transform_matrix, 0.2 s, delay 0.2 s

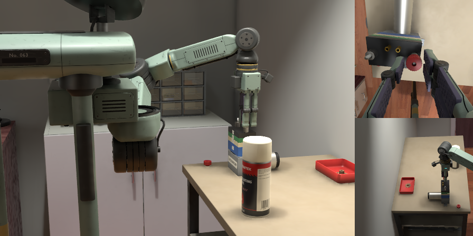R 596 206 178, 0 0 -100, 11 -99 0, 32. Base. Camera 93 -1206 486, 20 96 -20, 98 -20 -1
matrix: 0.994 0.111 0.000 0.596 0.111 -0.994 -0.001 0.206 0.000 0.001 -1.000 0.178; gripper: 0.032
base: 0.000 0.000 0.000

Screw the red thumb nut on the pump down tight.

matrix: 0.542 0.840 0.001 0.596 0.840 -0.542 0.000 0.206 0.000 0.001 -1.000 0.178
